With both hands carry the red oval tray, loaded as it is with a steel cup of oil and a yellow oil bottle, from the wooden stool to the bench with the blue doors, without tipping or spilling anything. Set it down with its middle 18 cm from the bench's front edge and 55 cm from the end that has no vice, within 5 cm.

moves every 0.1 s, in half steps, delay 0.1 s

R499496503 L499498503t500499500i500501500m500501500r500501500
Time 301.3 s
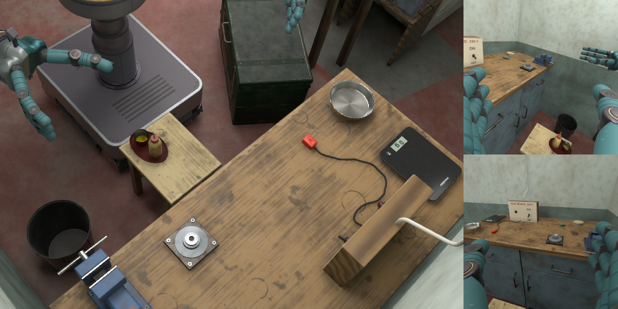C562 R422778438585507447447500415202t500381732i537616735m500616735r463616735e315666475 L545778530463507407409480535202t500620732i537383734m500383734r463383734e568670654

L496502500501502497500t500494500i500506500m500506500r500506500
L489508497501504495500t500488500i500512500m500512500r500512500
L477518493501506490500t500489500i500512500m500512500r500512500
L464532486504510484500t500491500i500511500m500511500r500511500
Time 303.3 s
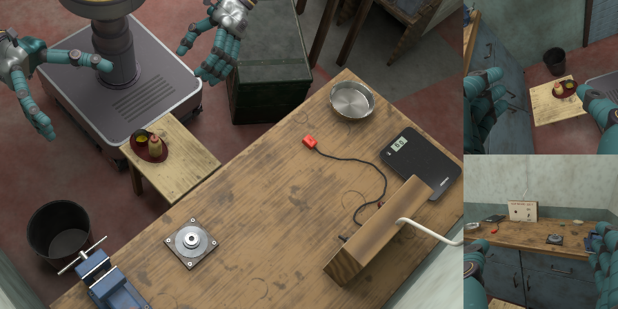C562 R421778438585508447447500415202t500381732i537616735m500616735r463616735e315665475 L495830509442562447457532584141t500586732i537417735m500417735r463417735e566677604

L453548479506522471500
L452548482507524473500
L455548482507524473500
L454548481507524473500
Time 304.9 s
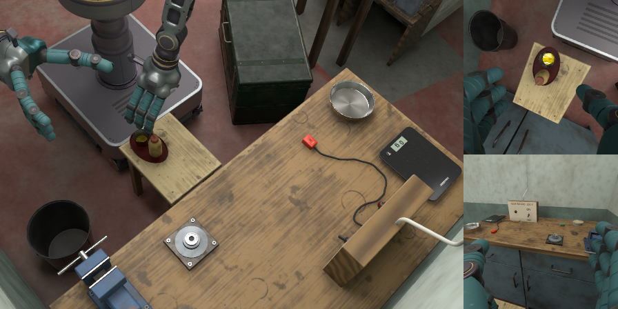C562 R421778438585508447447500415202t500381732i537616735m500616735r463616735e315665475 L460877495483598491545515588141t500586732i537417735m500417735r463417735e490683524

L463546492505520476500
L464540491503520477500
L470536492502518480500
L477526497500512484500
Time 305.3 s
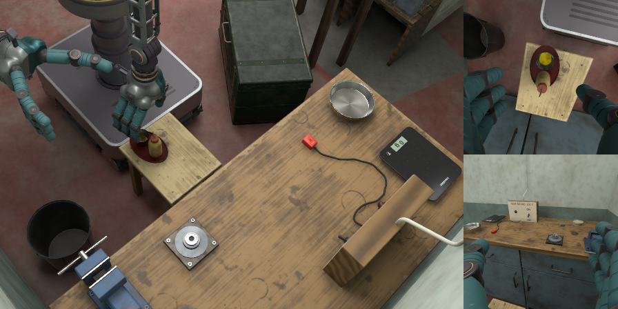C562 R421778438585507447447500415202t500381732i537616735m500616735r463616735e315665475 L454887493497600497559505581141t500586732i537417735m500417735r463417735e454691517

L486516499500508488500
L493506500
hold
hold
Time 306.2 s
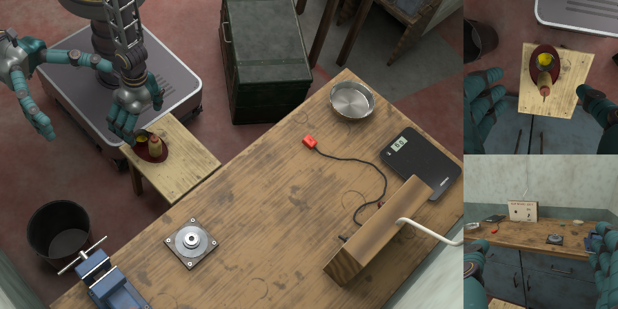C562 R421778438585508447447500415202t500381732i537616735m500616735r463616735e315665475 L452890493502600497562502579141t500586732i537417735m500417735r463417735e443694517

hold
hold
hold
L499506503t500496500i500503500m500503500r500503500
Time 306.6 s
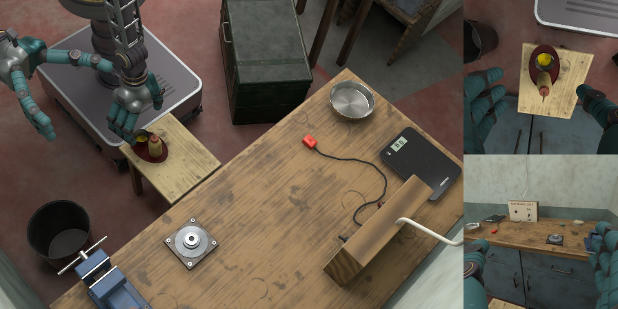C562 R421778438585508447447500415202t500381732i537616735m500616735r463616735e315665475 L452890493502600497562502579141t500586732i537417735m500417735r463417735e444693517

L500520504i500501500m500501500r500501500
L502542508t500489500i500504500m500504500r500504500
L502560508t500501500i500500499m500500499r500500499
L502568508t500495500i500504500m500504500r500504500
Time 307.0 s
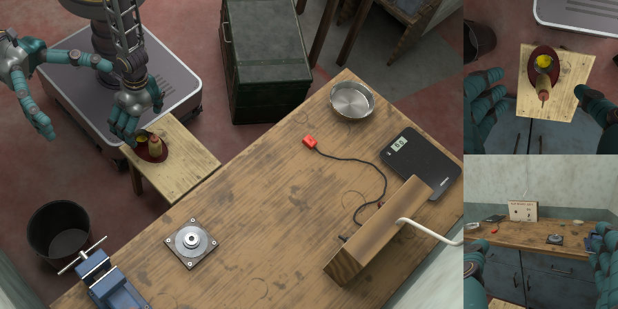C562 R421778438585508447447500415202t500381732i537616735m500616735r463616735e315665475 L453899494502600498562501579132t500580732i537420735m500420735r463420735e443702517

L501568506t500503500i500501500m500501500r500501500
L501566506t500497500i500504501m500504501r500504501
L501568506t500502499i500499500m500499500r500499500
L501568506i500499500m500499500r500499500
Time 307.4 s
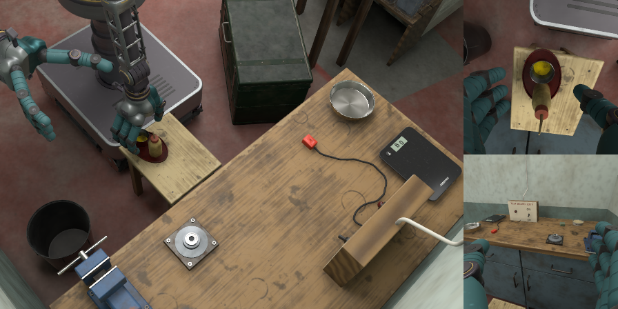C562 R421778438585508447447500415202t500381732i537616735m500616735r463616735e315665475 L453914495502600498562500579130t500580732i537422735m500422735r463422735e442718519

L501566506t500502500
L500558504t500501500e500566516
L499550503
L499534503
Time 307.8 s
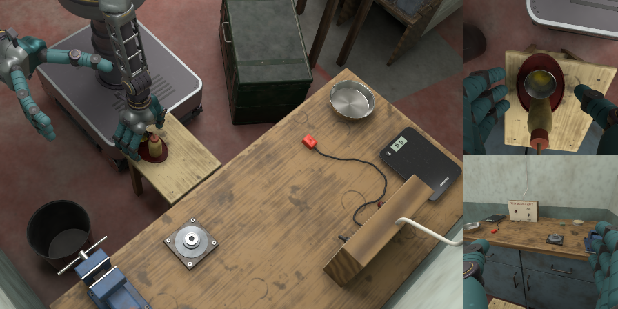C562 R421778438585508447447500415202t500381732i537616735m500616735r463616735e315665475 L453928495502600498562500579133t500582732i537421735m500421735r463421735e440733523

L499522503e516528507
L501516502e530520503
L501512502e534516503
L503508501e530512503
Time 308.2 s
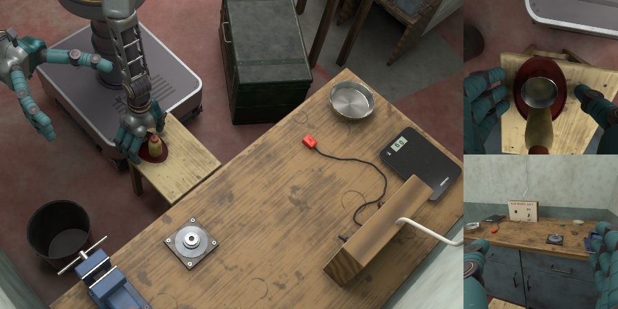C562 R421778438585508447447500415202t500381732i537616735m500616735r463616735e315665475 L453933496502600497562501578133t500582732i537421734m500421735r463421735e445737524

Le520510502
L501502502
hold
hold
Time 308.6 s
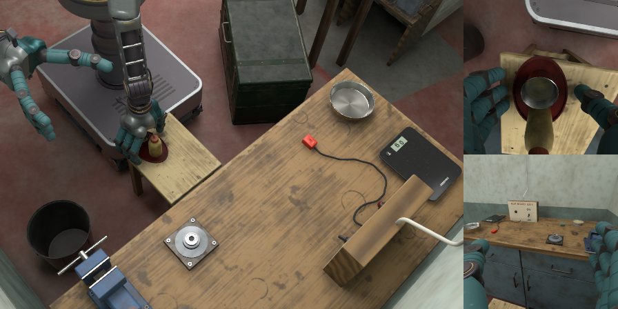C562 R421778438585508447447500415202t500381732i537616735m500616735r463616735e315665475 L453933495501600497562501579133t500582732i537420734m500421735r463421735e447737524

L498496501t500494500i500506500m500505500r500505500
L498492501497502499500t500488500i500512500m500511500r500511500
Lt500488500i500512500m500512500r500512500
L501492502i500512500m500512500r500512500
Lt500495500i500512500m500512500r500512500
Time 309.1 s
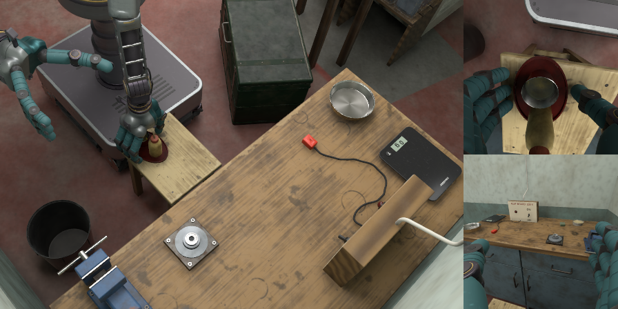C562 R421778438585508447447500415202t500381732i537616735m500616735r463616735e315665475 L453932495502600496563502578113t500572732i537432734m500431735r463431735e448736523

Lt500496500i500511500m500512500r500512500
Lt500491500i500505500m500499500r500505500
Lt500499500i500500501m500500499r500500499
Lt500497500i500499500m500502500r500500499
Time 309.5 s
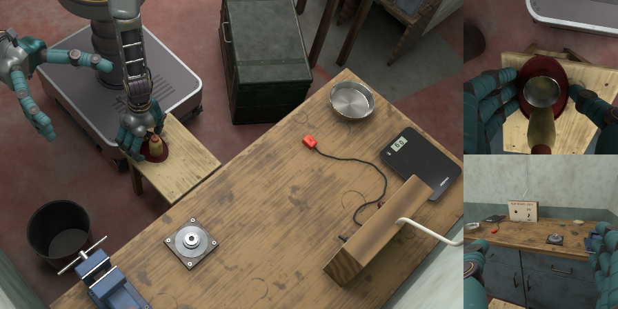C562 R421778438585508447447500415202t500381732i537616735m500616735r463616735e315665475 L453932495502600496563502578102t500568732i537442734m500438735r463441735e448736523

Lt500497500i500501500r500502500
hold
Lt500495500i500502500m500504500r500503501
Lr500503500
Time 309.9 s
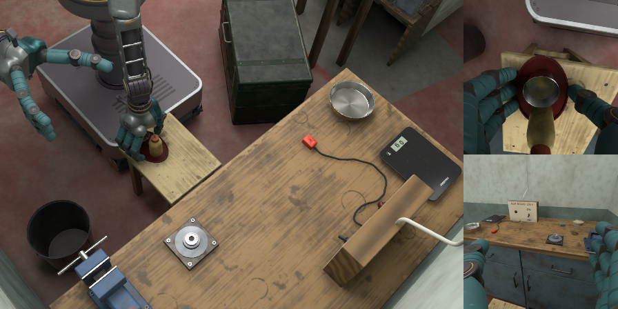C562 R421778438585508447447500415202t500381732i537616735m500616735r463616735e315665475 L453932495502600496563502578101t500568732i537442735m500439735r463441734e448736523

Li500502500
hold
L501500502500496500500t500495500
L503502501500490500500m500504500
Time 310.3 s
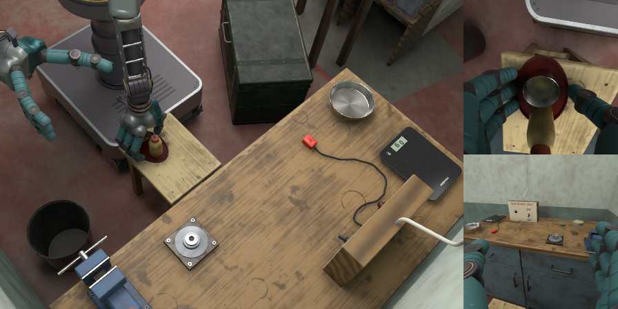C562 R421778438585508447447500415202t500381732i537616735m500616735r463616735e315665475 L453932495502600496562502578101t500568732i537444735m500439735r463442735e448736523

L507502500500484500500
L509502499500476500500
L512502500501470502500
L513502499501466502500
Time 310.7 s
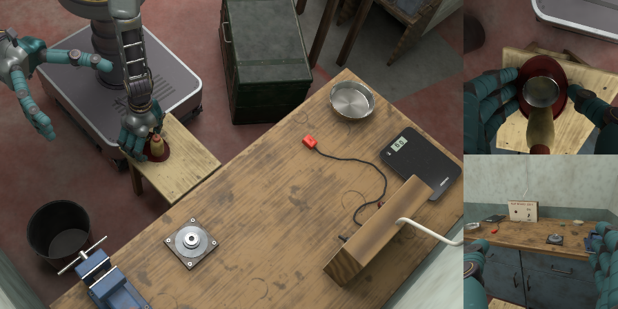C562 R421778438585508447447500415202t500381732i537616735m500616735r463616735e315665475 L454932495502600496551502586101t500567732i537444735m500439735r463441734e448736523

L515502498500464500500
L515502498500464500500
L513502499500466500500e496512505
L513502499500466500500e500512504
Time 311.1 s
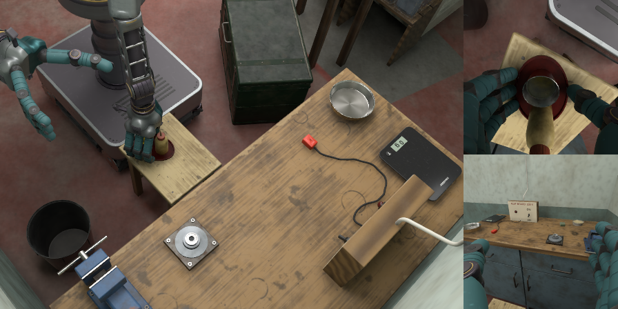C562 R421778438585508447447500415202t500381732i537616735m500616735r463616735e315665475 L457932494503600497527502596100t500567732i537444735m500439735r463441734e447737523

L513502499502464499500e503512505
L513502499500464500500
L513502499500464500500
L513502499501466502500e507512505
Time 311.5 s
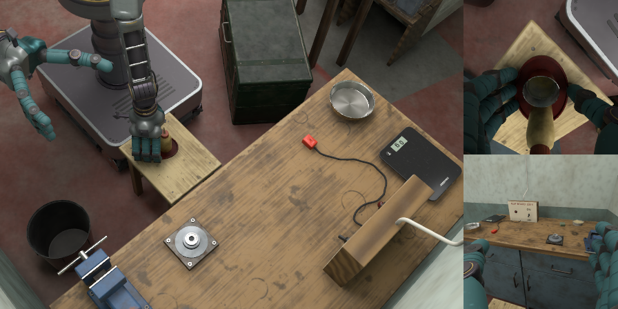C562 R421778438585508447447500415202t500381732i537616735m500616735r463616735e315665475 L460932493504600498501502600101t500567732i537444735m500439735r463441734e448737524

L512502500501466502500e512512505
L512502500500464500500e512512505
L512502500500464500500e507512505
L513502499500464500500e509514504
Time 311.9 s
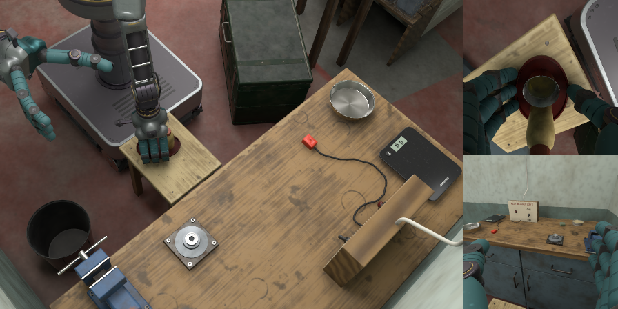C562 R421778438585508447447500415202t500381732i537616735m500616735r463616735e315665475 L462932492504600499475502597100t500567732i537444735m500439735r463441734e450738524

L513502499500464500500e512512505
L512502500500466500500e512512505
L510502501501466502500e510514506
L509502499501464502500e510514506
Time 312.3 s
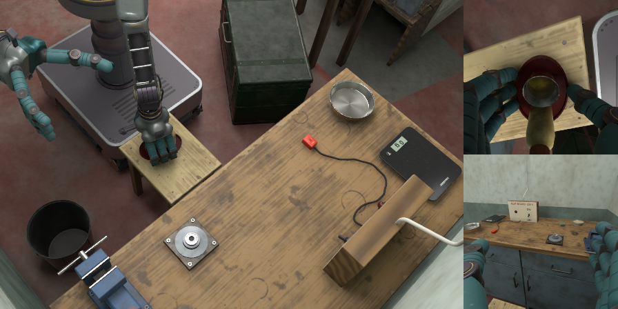C562 R421778438585508447447500415202t500381732i537616735m500616735r463616735e315665475 L464932491504600500451502587101t500567732i537444735m500439735r463441734e452739524

L511502498500464500500e513512506
L510502501500466500500
L508502502498470501500
L508502502498474501500
